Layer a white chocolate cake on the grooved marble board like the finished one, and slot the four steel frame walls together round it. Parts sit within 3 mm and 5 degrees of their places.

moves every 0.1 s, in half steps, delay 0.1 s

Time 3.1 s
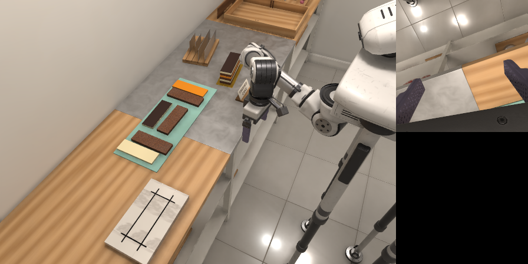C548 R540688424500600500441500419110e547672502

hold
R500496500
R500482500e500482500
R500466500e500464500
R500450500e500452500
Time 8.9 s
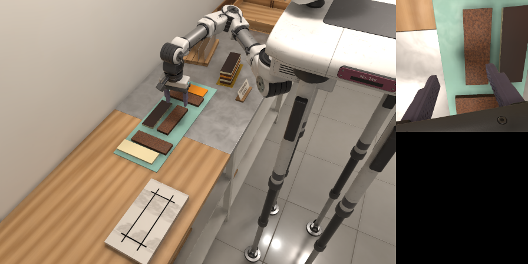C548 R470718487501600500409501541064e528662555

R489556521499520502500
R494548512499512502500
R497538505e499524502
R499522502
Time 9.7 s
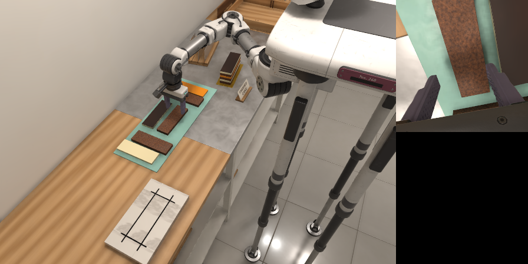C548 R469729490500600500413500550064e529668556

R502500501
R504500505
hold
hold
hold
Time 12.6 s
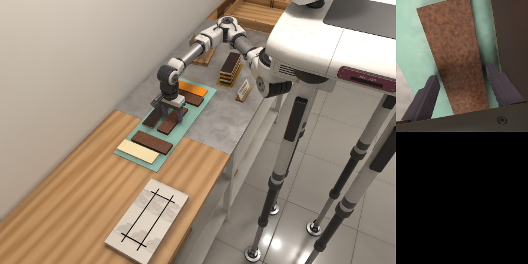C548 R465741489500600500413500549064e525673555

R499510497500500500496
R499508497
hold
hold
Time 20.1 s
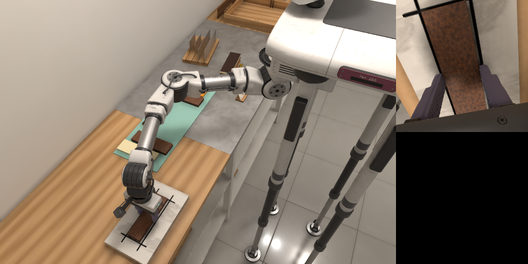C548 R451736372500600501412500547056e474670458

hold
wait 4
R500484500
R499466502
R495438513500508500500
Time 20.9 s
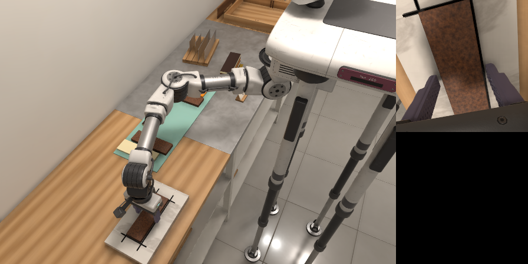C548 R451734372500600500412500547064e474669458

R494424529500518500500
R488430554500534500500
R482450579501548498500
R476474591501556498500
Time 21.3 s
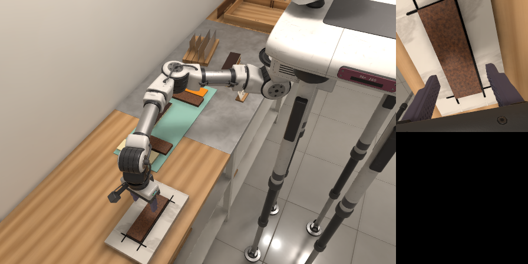C548 R449721380500600500421500561064e474661468

R478490592500556500500
R479498590500556500500
R479500590500556500500
R478500592501558498500
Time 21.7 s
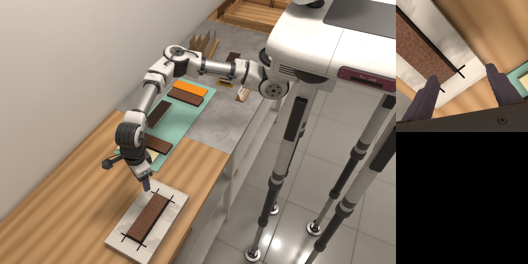C548 R444718398500600500451500587064e475658485

R478502592501558498500
R476500591500556500500
R476500591500556500500
R478500592501556498500
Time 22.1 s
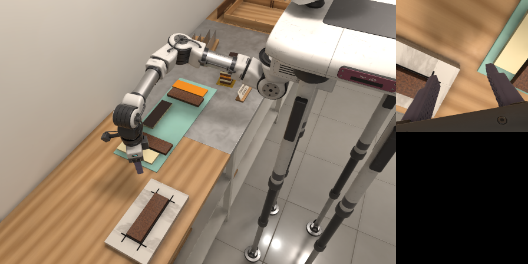C548 R440719417500600500489500599064e479656500

R479504590501556498500
R480512582502552501500
R481522573502546501500
R485534560500536500500
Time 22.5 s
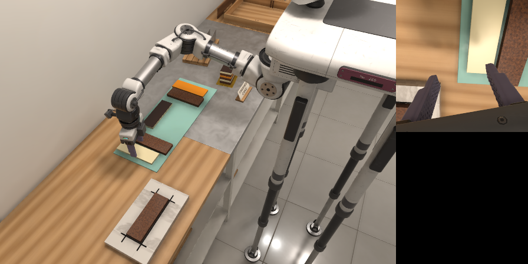C548 R436720434500600500527500596064e484655511

R488544546500528500500e508524529
R493552530500520500500
R495556518500512500500
R497550510
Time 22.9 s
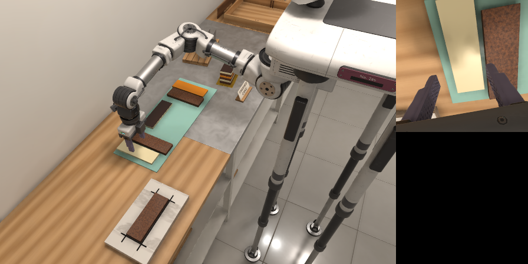C548 R434731443500600500545500589064e485660516

R498538504500502500500
R500522500
hold
hold
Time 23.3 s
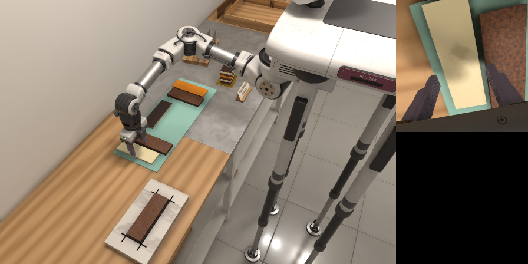C548 R434736444500600500546500589064e485662516

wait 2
R498502499
R496504500
R492508498
R492508498
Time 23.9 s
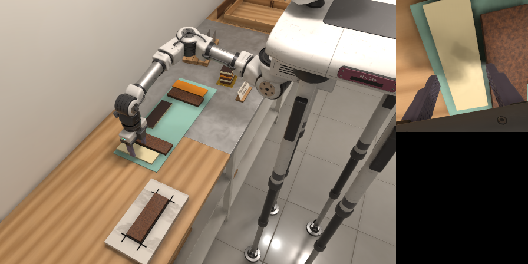C548 R433737443500600500546500589064e484663516

R492508498502502501500
R492508498
R492508498
R494510499
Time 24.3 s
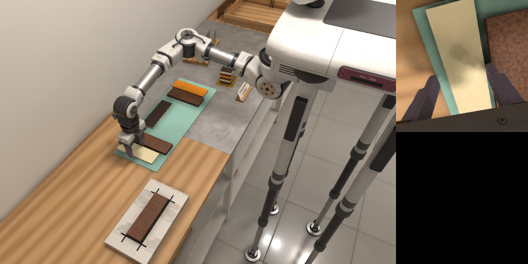C548 R431739443500600501547499589064e483664514

R498510499
R500508500
R500506500
hold
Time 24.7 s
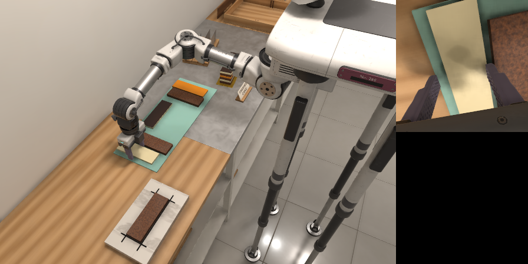C548 R431740443500600501547500589064e483665514

R501502503
R504500506
R504500509
R504500509
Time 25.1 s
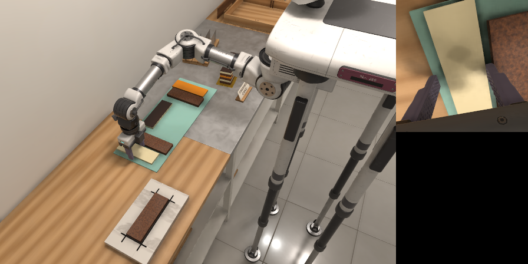C548 R432740444500600501547500588064e484665515

R504500506
R502500501
R499502497
R497506496
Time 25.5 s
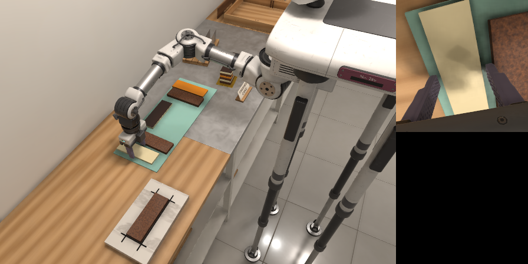C548 R432741444500600501547500588064e484665516

R498510499500500500497
R500512500500500500496
R500510500
hold
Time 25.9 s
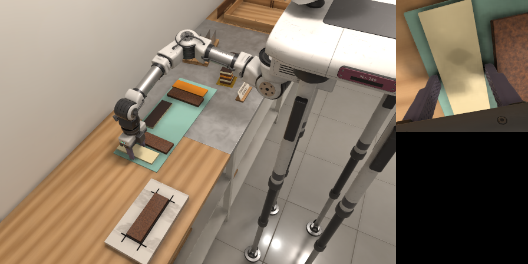C548 R432743444500600501547500588060e484666515

R500502500500500500497
hold
R500500500500500500497
hold
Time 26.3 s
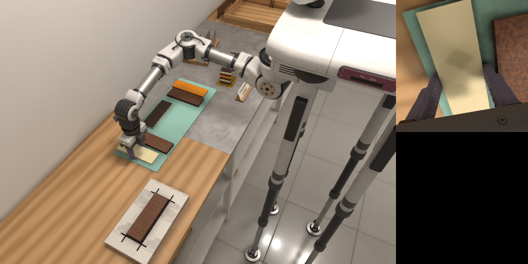C548 R432743444500600501547499588055e484666515

hold
hold
R500500500500500500497
R500500500500500500496
hold
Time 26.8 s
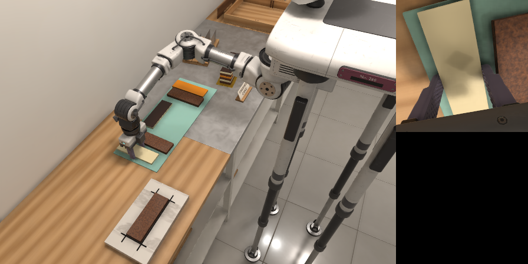C548 R432743444500600501547499588052e484666515

hold
hold
hold
hold
R500500500500500500497
R500500500500500500496
R500500500500500500509
hold
hold
R500500500500500500497
R500500500500500500509
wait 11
R500498500
R500494500
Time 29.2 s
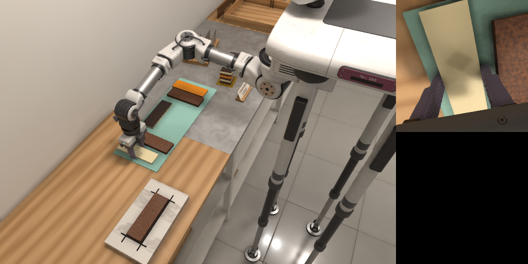C548 R432743444500600501547499588050e484666515

R501492498
hold
R500496500
hold
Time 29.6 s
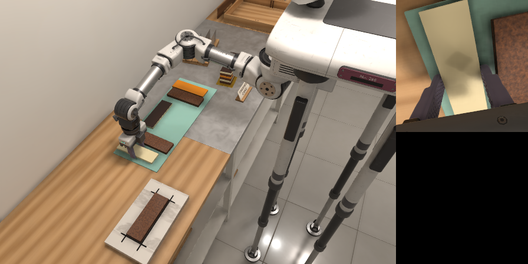C548 R432742444500600501547499589050e484665515

hold
hold
R500484500
R501464498
R503436495500496500500
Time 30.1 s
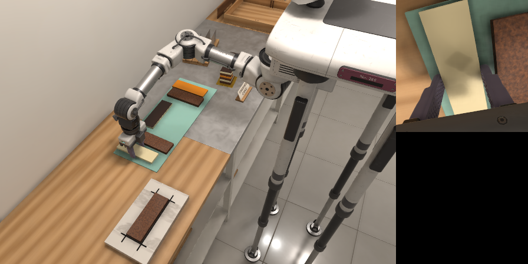C548 R432740444500600501547500588050e484663515

R506416485500490500500
R512410459500474500500
R519420433500458500500
R524448413501448498500
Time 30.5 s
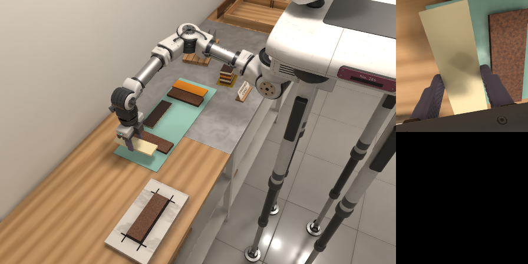C548 R433724439500600500535500594050e484656511

R524474409501444498500
R525492407500444500500
R525498407500444500500
R525500407498444499500
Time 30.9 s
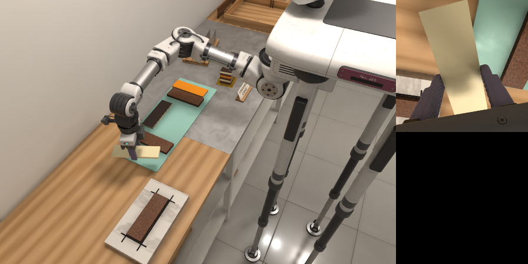C548 R438718421500600501497499600050e478656498

R525500407498442499500
R524500409499442502500
R524500409499444502500
R525500407500444500500
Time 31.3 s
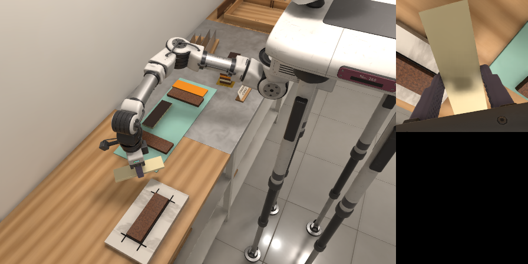C548 R443719402500600501458499591050e475658483

R527500408500444500500
R525504412500444500500
R522512417498448499500
R518522430498456499500
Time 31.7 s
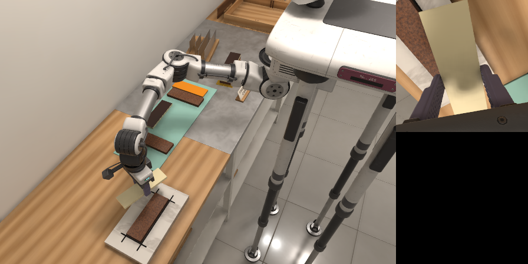C548 R448719383500600501426499567050e474661467

R515532445499466502500
R511544461499476502500
R507552472500484500500
R502550487500492500500
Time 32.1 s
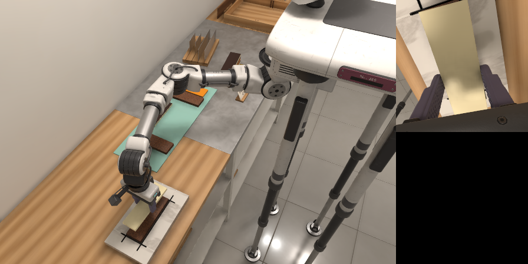C548 R451727373500600501413500549050e474666458

R500538496
R500520500
hold
hold
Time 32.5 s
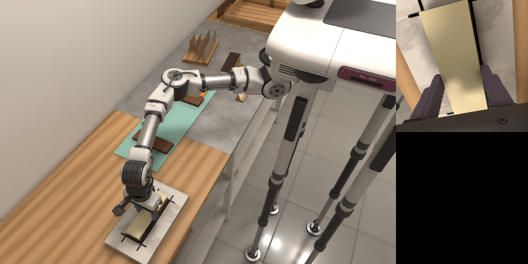C548 R451733372500600501412500547050e474668458

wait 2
R500502500
R500506500
R500508500
R500508500
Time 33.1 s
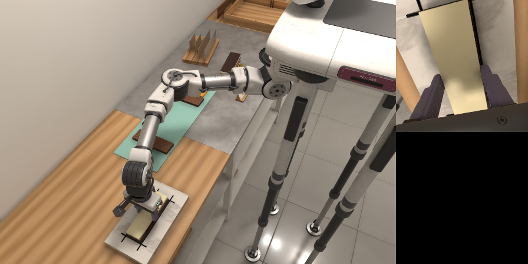C548 R451735372500600501412500547050e474669458

hold
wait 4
R500500500500500500514
hold
hold
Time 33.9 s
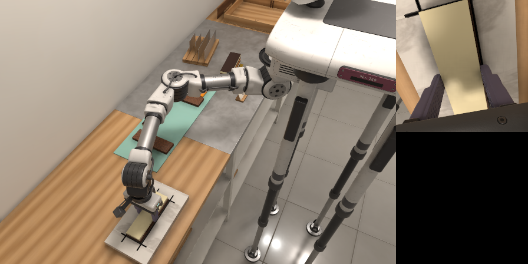C548 R451735372500600501412500547050e474669458

hold
hold
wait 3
R500482500
R501462503500498500500
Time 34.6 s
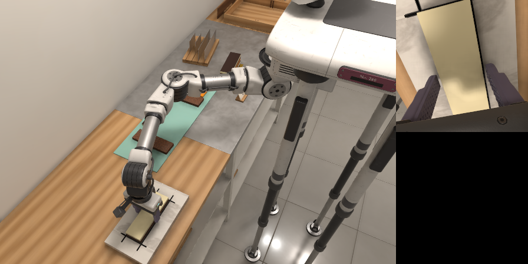C548 R451733372500600501412500547064e474669458

R502436521500494500500
R508424547500486500500
R512434587500476500500
R518460619500466500500
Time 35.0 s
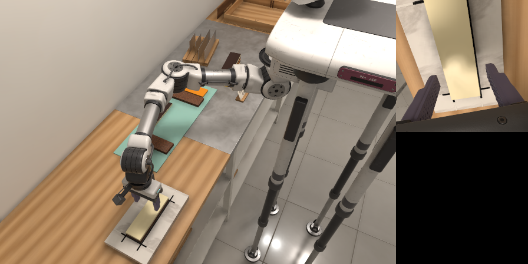C548 R452720384499600501407499536064e474661468

R519484638501460498500
R522496642501458498500
R521502643501458498500e526510639
R521502643501458498500
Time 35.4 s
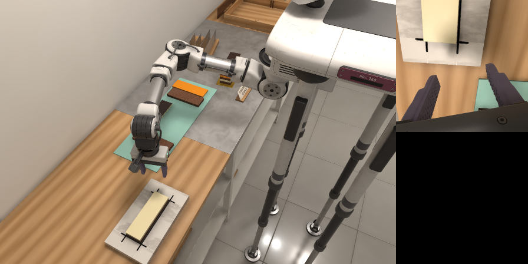C548 R456718408499600500401499511064e477660496

R521502643501458498500
R521504643501458498500
R522502642501458498500
R522502642501458498500
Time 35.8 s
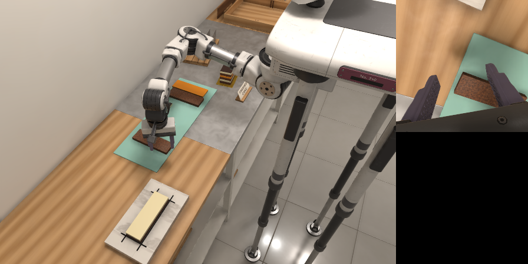C548 R461718437500600500402500482064e489662523

R522502642500460500500
R521502643500460500500
R521502643501458498500
R520500641501458498500
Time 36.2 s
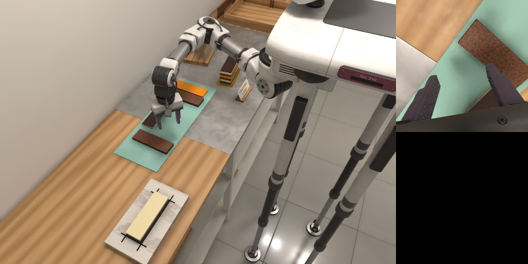C548 R466718466500600500411500455064e509666545

R520500641501458498500
R521500643502460501500
R522502642502458501500
R521502639500458500500
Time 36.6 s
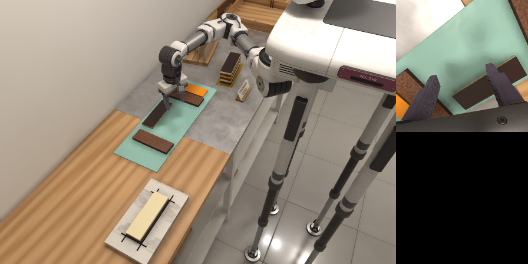C548 R470719495499600500428499431064e533671558

R518506633501460498500
R516512623501464498500e591506520
R513526597502472501500e571490510
R511538571502480501500
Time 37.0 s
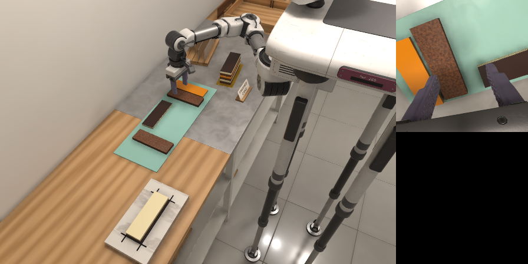C548 R474722521500600500448499414064e552673562

R506548546502486501500
R504558527500492500500
R503554513500496500500
R502542505
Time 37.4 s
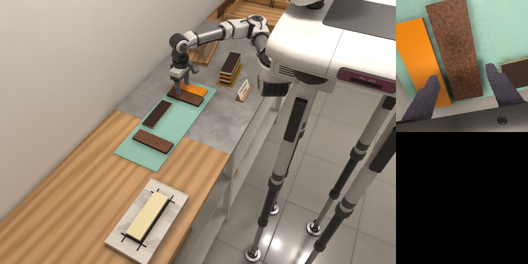C548 R475732526500600500453500412064e557677563

R499524502
hold
hold
hold
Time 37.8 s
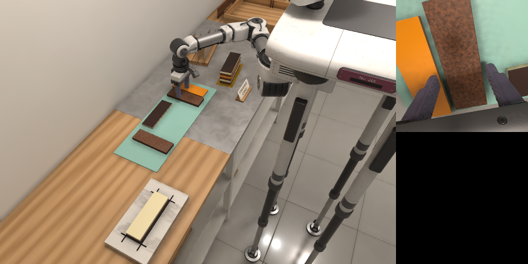C548 R475735526500600500453500412064e557679563

hold
R501500498
R504504497
R505508496
R505510496
R505508496501502498500
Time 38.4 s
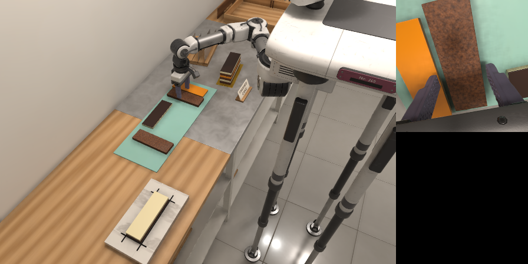C548 R476736525500600500453500412064e557679563

R506508496
R505508494
R505510494
R505508496
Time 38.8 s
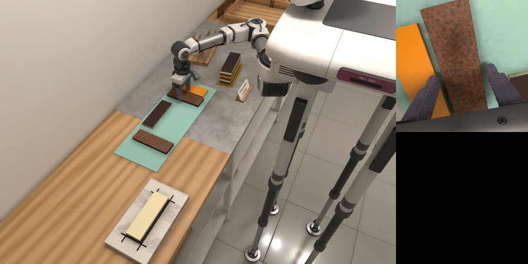C548 R477738524501600500452501412064e557680563

R503508499
R500510500
R500510500
R500508500
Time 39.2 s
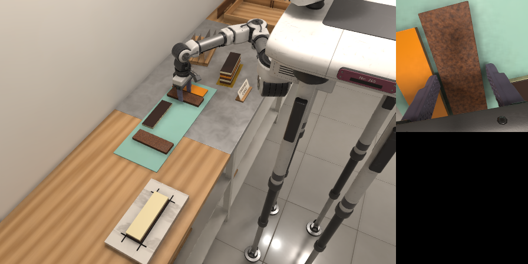C548 R477740524501600500452500412064e558681563

R500504500
R498502499
R497500496
R496500494
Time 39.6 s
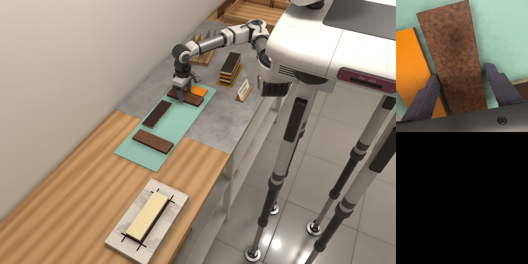C548 R477740524501600500452500412064e557681563

R497500492
hold
R500500500
R502502505
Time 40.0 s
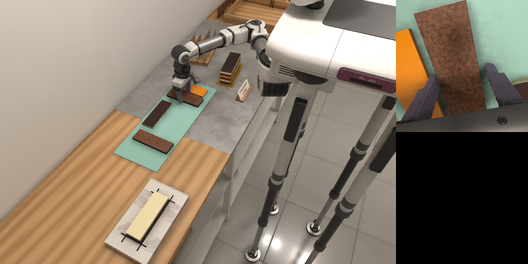C548 R477740523501600500452501412064e557681563

R501506503
R502508501500502500497
R500510500
R500508500
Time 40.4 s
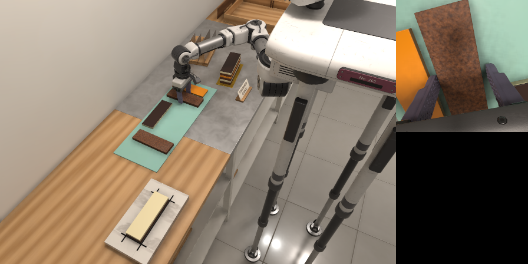C548 R477742523501600500452501412064e557682563

hold
R500502500500500500496
hold
R500500500500500500497
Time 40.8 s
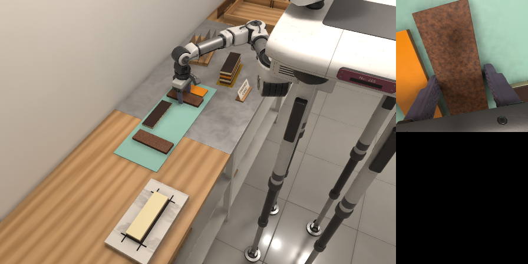C548 R477742523501600500452500413060e557682563

hold
R500500500500500500497
hold
hold
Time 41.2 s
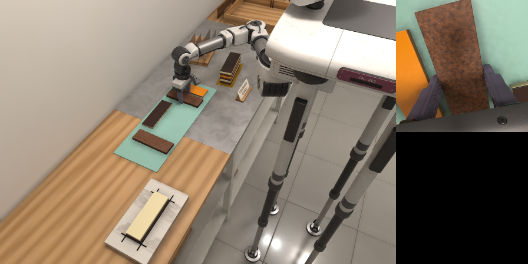C548 R477742523501600500452500413055e557682563

hold
R500500500500500500497
R500500500500500500496
hold
hold
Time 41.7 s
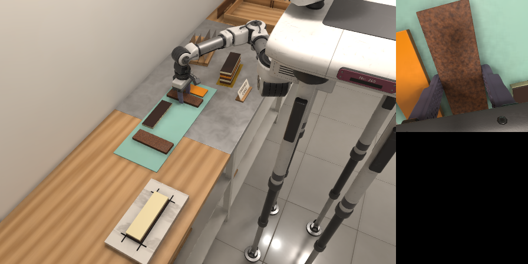C548 R477742523500600500452500413051e557682563

hold
hold
hold
R500500500500500500497
R500500500500500500496
R500500500500500500509
R500500500500500500497
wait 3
